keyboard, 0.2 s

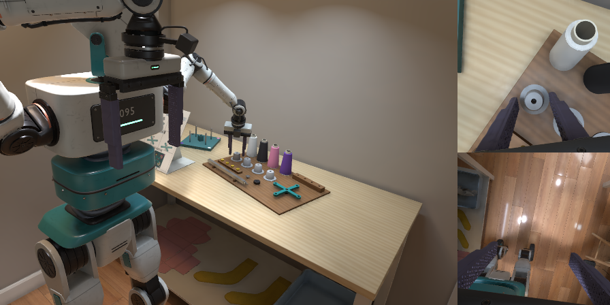R -133 244 568, 0 100 0, -58 0 -81, 128. L 83 652 1548, 4 97 26, 99 0 -16, 54. Base. Camera 701, 2 39 92, 100 -6 0

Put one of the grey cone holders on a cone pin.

L> f4
